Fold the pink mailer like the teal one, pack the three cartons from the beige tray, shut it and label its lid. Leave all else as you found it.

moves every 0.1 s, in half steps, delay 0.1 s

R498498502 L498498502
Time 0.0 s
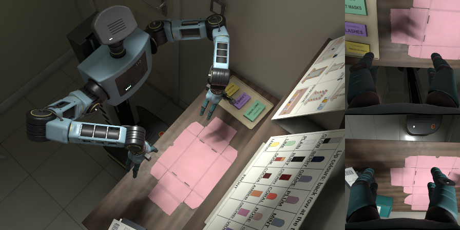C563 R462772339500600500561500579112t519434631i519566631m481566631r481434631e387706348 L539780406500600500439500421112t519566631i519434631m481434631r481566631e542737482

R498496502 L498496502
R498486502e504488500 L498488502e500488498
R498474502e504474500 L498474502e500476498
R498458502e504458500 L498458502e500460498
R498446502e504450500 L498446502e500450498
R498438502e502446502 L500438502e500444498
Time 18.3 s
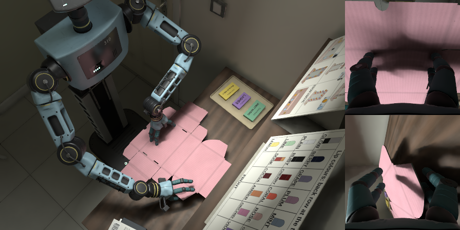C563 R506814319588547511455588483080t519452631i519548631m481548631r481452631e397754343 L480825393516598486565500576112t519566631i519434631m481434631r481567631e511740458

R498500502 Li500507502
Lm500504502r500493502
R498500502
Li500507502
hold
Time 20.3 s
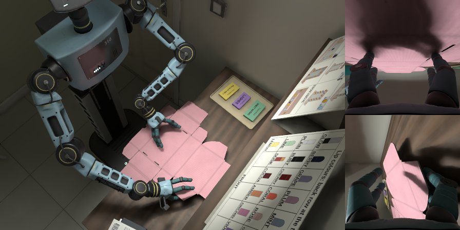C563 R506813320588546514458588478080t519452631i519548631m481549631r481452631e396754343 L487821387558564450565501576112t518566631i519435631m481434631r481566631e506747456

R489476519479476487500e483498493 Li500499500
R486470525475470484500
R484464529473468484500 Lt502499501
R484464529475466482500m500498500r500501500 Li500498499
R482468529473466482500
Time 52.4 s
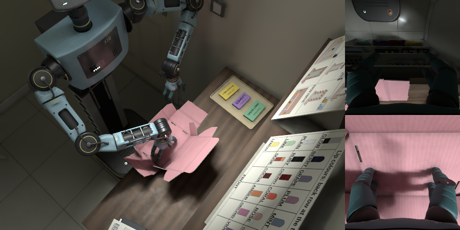C563 R482825373500600500564500577112t519434631i519566631m481566631r481434631e412749348 L494824448508599493565500576090t519553631i519447631m481447631r481553631e514726510

L496492468
L533478480500500502500
Rr500505502 L559470482498500504500
L562470476498500506500
L555470458496500506500
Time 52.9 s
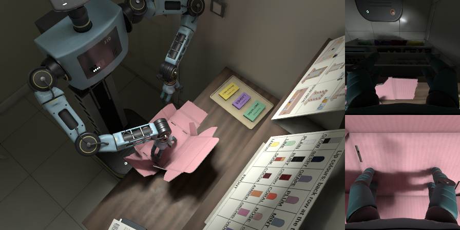C563 R482825372500600500564500577112t519434631i519566631m481566631r481434631e412749348 L494822443507600493565500576090t519553631i519447631m481447631r481553631e516727506

L542470443
L523474430496500504500
L507478427498500504500e518500445
L503486432498500504500m500499500e516500445
Rr500506502 L504494442
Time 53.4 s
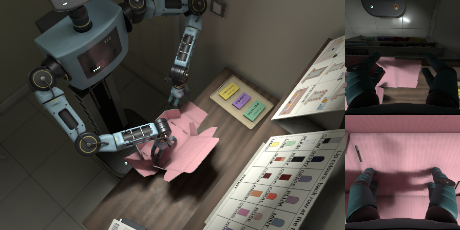C563 R482825372500600500564500577112t519434631i519566631m481566631r481434631e412749348 L502816430503600491565505576090t519553631i519447631m481448631r481553631e519725498

Ri500495502 L507498449498500502500
L507502451498500504500m500498500
L500496448500500506500
L497490450504500506500
Rm500495501 L503488488504500506500
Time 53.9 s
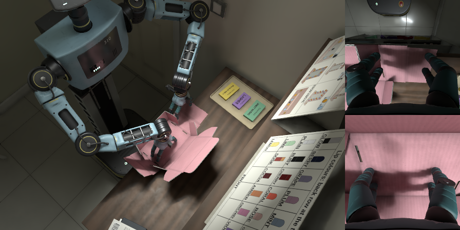C563 R482825372500600500564500577112t519434631i519566631m481566631r481434631e412749348 L503815420500600491564507576090t519553631i519447631m481447631r481553631e520726491

L516494535502500500500
L528502582493500490500i500497499m500501500
L528510610484498475500
Rm500495502 L514520611471498458500i500499500
L499526602462496442500
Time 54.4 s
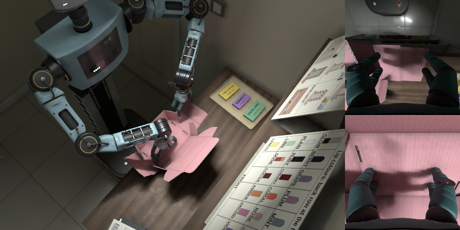C563 R482825372500600500564500577112t519434631i519566631m481566630r481434631e412749348 L507815427504599489565506576090t519553631i519447631m481447631r481553631e519724499

L490534587455498433500
L489542575451498429500
L498564560449498431500
Rt500503502 L505584546445500434500e476590478
Rm500495503 L514592525448502441500e478608449
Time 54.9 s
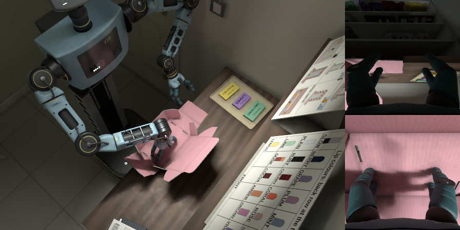C563 R482825372500600500564500577112t519434631i519566631m481566631r481434631e412749348 L508822446547580462564499577090t519553631i519447631m481447631r481553631e509729517

L522584506455504451500
L529556488470502468500
Ri500495501 L533528478
Rt500504501 L525510478
hold
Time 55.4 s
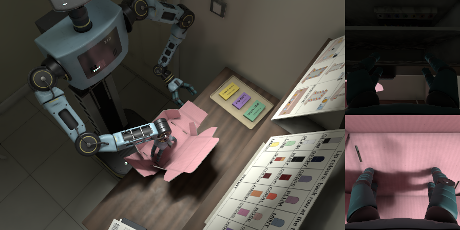C563 R482824373500600500564500577112t519434632i519566631m481566632r481434631e412749348 L514837448567547443565500576090t519553631i519447631m481447631r481553631e505746508

L504500494
Rm500495501
hold
Ri500495502 L500494498502502502500
Rt500504501 L506462498506512506500
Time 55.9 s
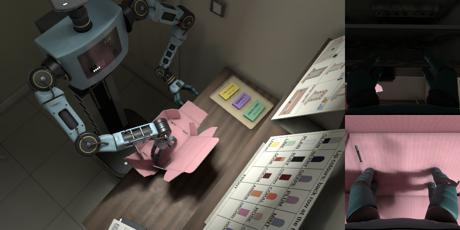C563 R482825373500600500564500577112t519434631i519566631m481566631r481434631e412749348 L515837446568547443564500576090t519553631i519447631m481447631r481553631e506746507

L514428495511522511500
Rr500506503 L517410487515528517500
Ri500495503 L520410475518528523500
L523420460522526533500
L526428448525520540500
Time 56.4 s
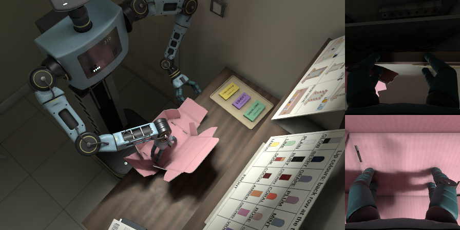C563 R482825373500600500564500577112t519434631i519566631m481566631r481434631e412749348 L518825445555558439574500567090t519553631i519447631m481447631r481553631e508731517

L518436439521516541500
Rm500496502 L506442437516512535500
L498446438516512529500
Rr500507502 L494450442516510525500e524474472
L490456441518504523500e529482462
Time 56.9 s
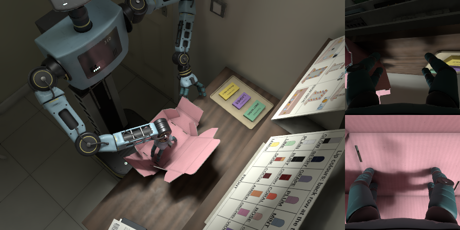C563 R482824372500600500564500577112t519434631i519566632m481566631r481434632e412749348 L521812434530578445580510559090t519553631i519447631m481447631r481553631e509719521

Ri500495502 L488462443519498519500m500499500e535484450
Ri500495501r500506502 L486468445521494517500e536488439
L482468443521492517500
L469470434526488522500
Rt499503502 L453470423530484526500
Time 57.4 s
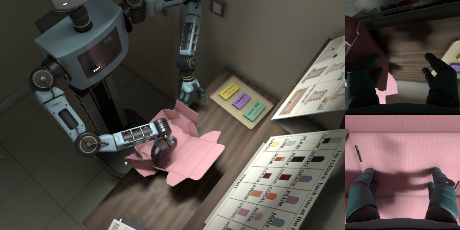C563 R482825372500600500564500577112t519434631i519566631m481566631r481434631e412749348 L518803421518589457578514562090t519553631i519447631m481448631r481553631e518715507

L440478420528486524500
Rr500507502 L437490426521488519500m500498499
L440498440509486519500
L447504454499482520500m500498499
L457508463495484516500i500496499
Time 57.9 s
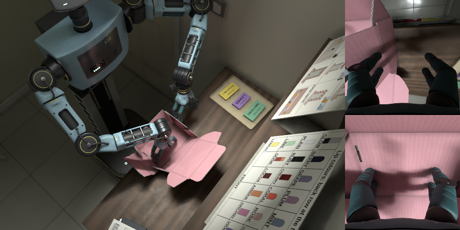C563 R482825372500600500564500576112t518434631i519566631m481566631r481434631e412749348 L507800408508596473569515571087t519553631i519450632m481447631r481553631e522715489

Rt500504501 L466514468i500493499e502508466
Rr500506502 L474516474i500491499m500501501e500510464
Ri500496502 L483516479e500506472
Rm500496501 L489512487i500490498
Li500491498
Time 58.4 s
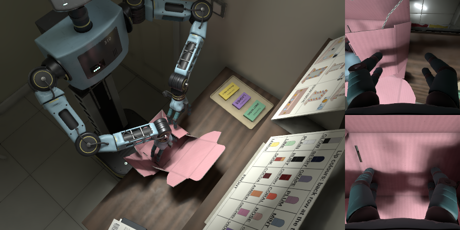C563 R482825372500600500564500576112t518434631i519566631m481566631r481434631e412750348 L500803401502596471563521575086t519553631i519450632m481447631r481553631e523718482

Rt500503501 Li500492498
hold
Rr500505502
hold
Ri500495502 Li500498500
L502498502
L524486526i500499500
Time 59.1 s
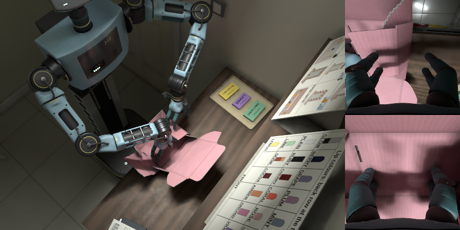C563 R482825372500600500564500577112t518434631i519566631m481566631r481434631e412750348 L500803401502596471563521575093t519553631i519444630m481447631r481553631e523718481

Rm500495502 L550474557i500500501
L574478587
L587494602i500503501
Rr500505502 L592526610i500503501
L592540608t500495500i500506500m500505500r500494500
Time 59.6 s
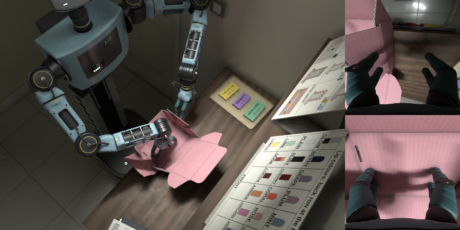C563 R482825372500600500564500577112t518434631i519566631m481566631r481434631e412750348 L512800415502595470563522574093t519553631i519444631m481447631r481553631e521715497

L572512579508500499500t500489500i500512500m500511500r500488500
L547462545516502499500t500489500i500511500r500488500e492476525
L528412506524504500500t500489500i500511500m500511500r500488500
Rm500496502 L519392479530508504500t500489500i500511500m500511500r500488500
L508410437533512508500t500488500i500511500m500511500r500488500
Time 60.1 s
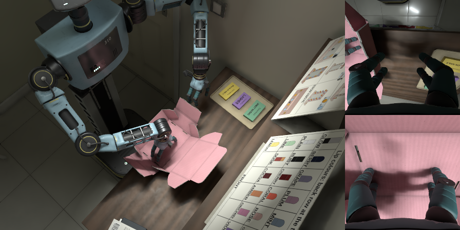C563 R482825372500600500564500577112t518434631i519566631m481566631r481434631e412750348 L525794427501598481564514575062t519537631i519459631m481461632r481538631e518710508

L495440400535518512500t500488500i500512500m500511500r500488500
Rt501503502 L485470371533524512500t500488500i500512500m500512500r500488500
Ri500495501 L476492361531528512500t500494500i500512500m500513500r500489500
L473518366525534508500t500494500i500508500m500506500r500495500e491512312
L469540376520538505500i500506500m500506500r500496500
